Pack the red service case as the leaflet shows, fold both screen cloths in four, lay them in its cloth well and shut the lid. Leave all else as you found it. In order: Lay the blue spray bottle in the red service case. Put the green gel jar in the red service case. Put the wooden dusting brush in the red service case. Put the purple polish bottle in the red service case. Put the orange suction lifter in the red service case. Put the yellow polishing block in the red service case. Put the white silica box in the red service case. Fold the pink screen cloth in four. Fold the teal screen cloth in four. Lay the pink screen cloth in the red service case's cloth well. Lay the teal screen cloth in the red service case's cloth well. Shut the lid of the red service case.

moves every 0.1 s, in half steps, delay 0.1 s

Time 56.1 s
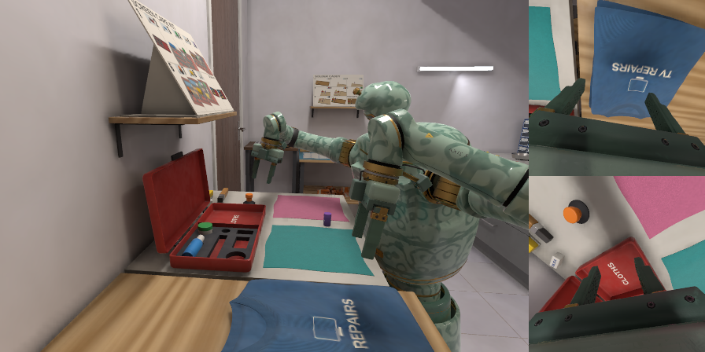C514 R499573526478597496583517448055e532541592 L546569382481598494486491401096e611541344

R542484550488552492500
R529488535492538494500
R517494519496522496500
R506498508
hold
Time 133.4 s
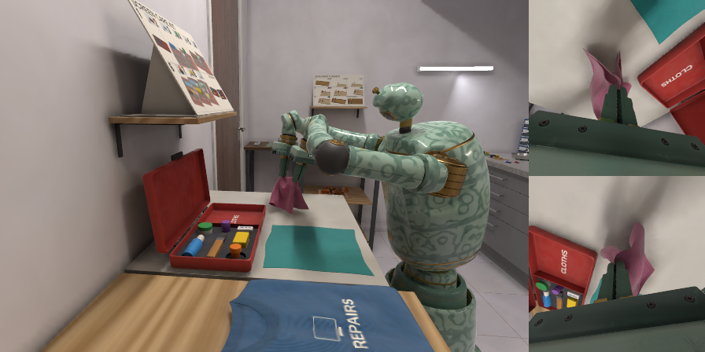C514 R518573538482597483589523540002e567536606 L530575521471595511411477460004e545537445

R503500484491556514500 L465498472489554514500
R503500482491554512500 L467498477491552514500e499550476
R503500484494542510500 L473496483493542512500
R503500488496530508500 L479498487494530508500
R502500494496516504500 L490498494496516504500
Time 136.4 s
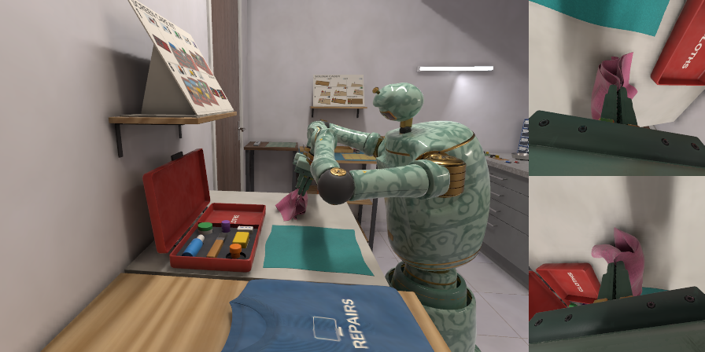C514 R536585531468594489594531489002e569533608 L537586513471594519406469510004e546553433

R574554493498500490500 L574556491498500490500
R574552493498500490500 L574552493499500488500
R572546493498500490500e492528494 L572548493499500488500
R560536493498500490500e492524492 L558536492498502492500
R542524494 L542524496498502494500
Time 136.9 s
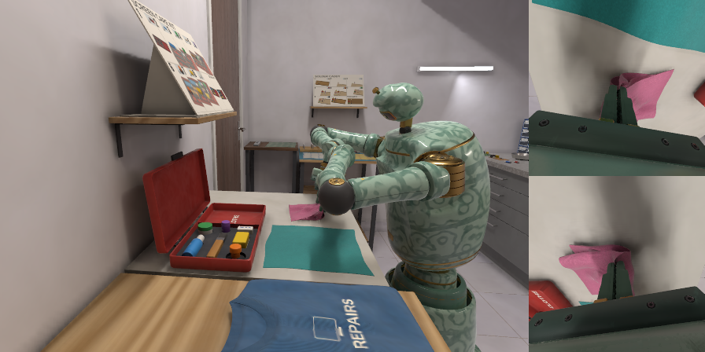C514 R556600529476596488597522488002e568539608 L556600510480596518403478510004e546560432

R522512497500498496500 L524512499
R508502500
hold
hold
hold
R500498500500500500520 L500500498500500500519
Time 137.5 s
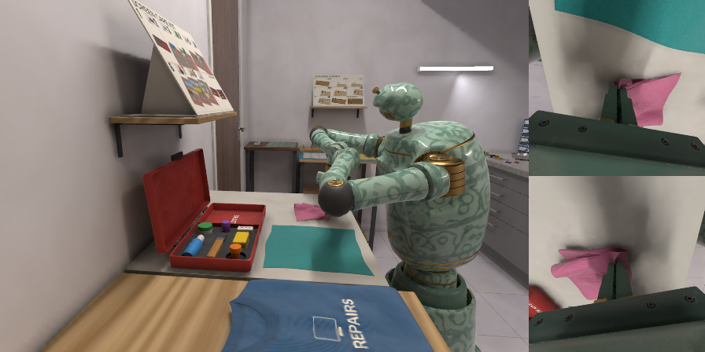C514 R560602529479597488597520489002e567540608 L561603510482597517403480511004e546561433

hold
hold
hold
hold
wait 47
R502498498 L502496500
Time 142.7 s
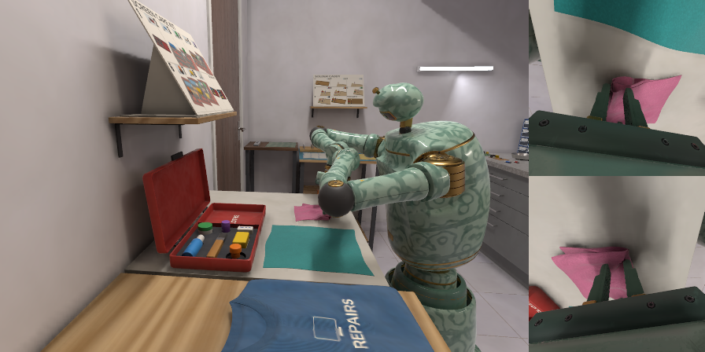C514 R560602529479597488597520489022e567540608 L561603510482597517403480511023e546562433

R508484498 L508482500
R516466499 L516466499e496472506
R520446499 L522446499e494454506
R520434499 L520434499e496436508
R512440499 L514440499e498442504
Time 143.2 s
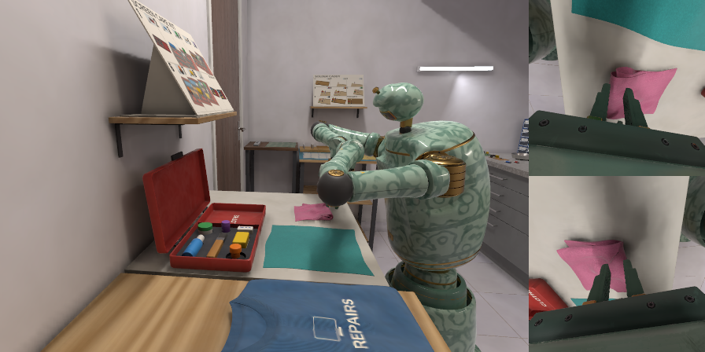C514 R563593528479597488597520489022e568534607 L564594510482597517403480511023e546555434

R506456498 L506454498
R500478500 L502476500
R500494500
hold
hold
hold
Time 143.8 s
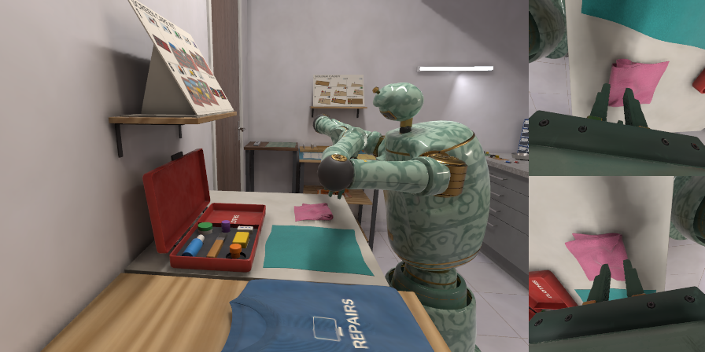C514 R564585528479597488597520489022e571526607 L565586509482597517403480511023e546545435

hold
B500504500
B500515499
B500529498
R500498494 L500500494502500500500 B500542497
B501550497
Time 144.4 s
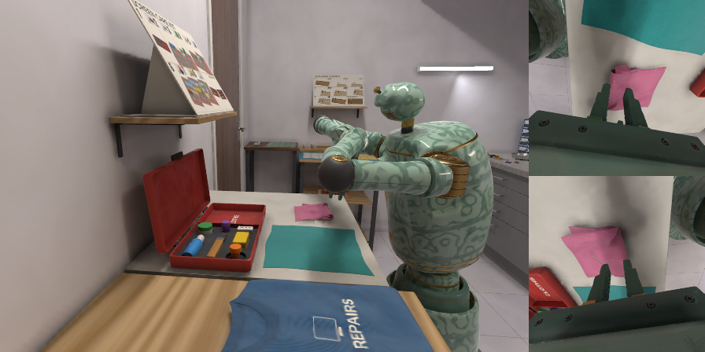C514 R564585523479597487597520489022e570526601 L565586504482597517403480512023e545545429

B501553497
L500498498 B500549497
B500541497
R502498504500502502500 B500528498
B500513499
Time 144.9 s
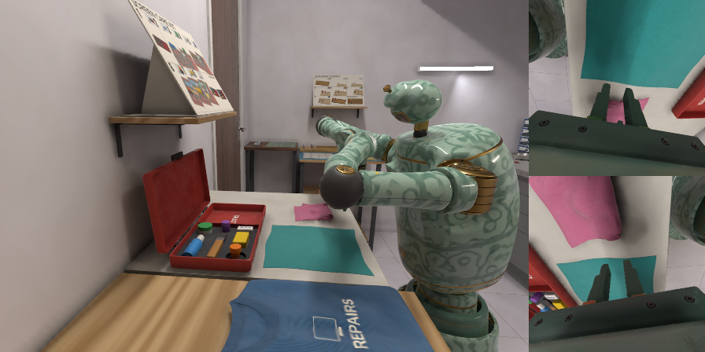C514 R561585496479597488597520488022e569526576 L562586477482597518403480512023e541545403

hold
hold
hold
hold
hold
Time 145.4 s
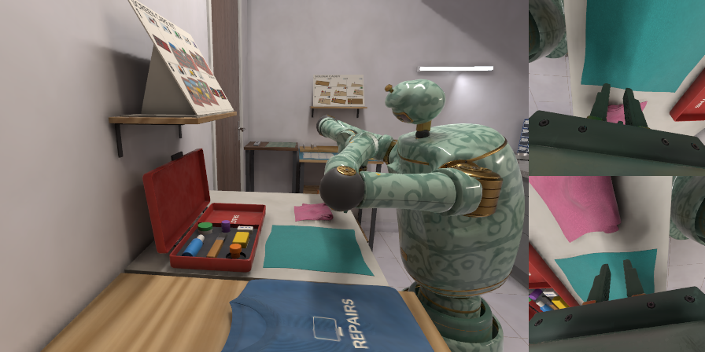C514 R561585494478597488597520487022e569526572 L561586475482597518403480513023e540545400

hold
R494502498502500498530 L492502482498500498530
R484506494502500494500 L481506461496500496500
R474512487504500490500 L468512435492498494500
R466514485506500488500 L458516417490498490500e526526413
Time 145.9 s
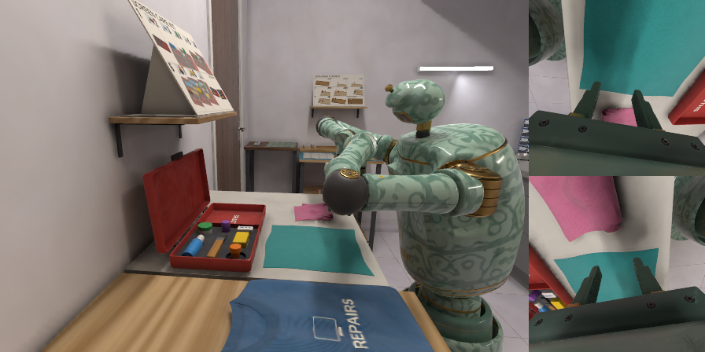C514 R559586493480597489597518487052e568527571 L559586470484597517403482513052e541547395

R456518481508500486500 L451518403488498488500e537532403
R449520479510500484500 L447518397488498490500e544524407
R451520479510500484500 L447518397488498490500e546518415
R458520481508500486500 L449518399488498490500e546514429
R468524487504500490500 L456518413488498490500e539512447
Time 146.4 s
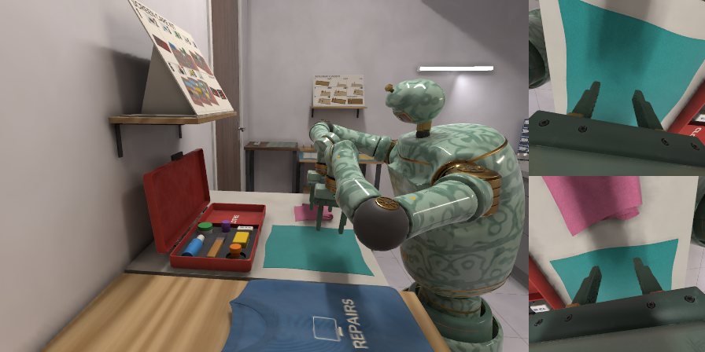C514 R547591488495600497599505488052e561531561 L545591444494600507401493512053e552554370

R482528494502500494500 L466520431490500494500
R492526498 L481528459494500496500
R498522498 L492534484
L498522496
R502502500
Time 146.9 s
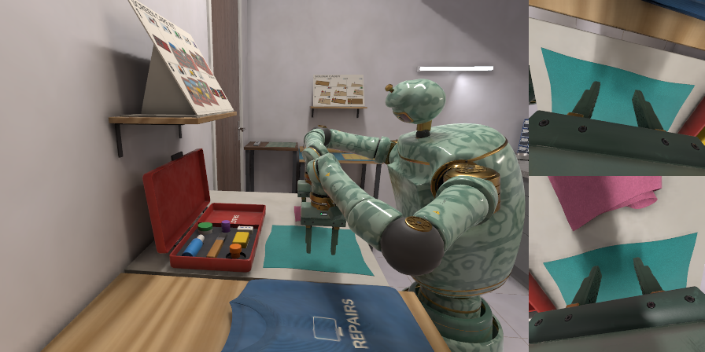C514 R541598486500600500599500488052e558536556 L537599429501600501401501512053e559558361

hold
hold
R502502502 L500502502
R504518500502502500500 L500516502
R506534500 L500532504498500500500
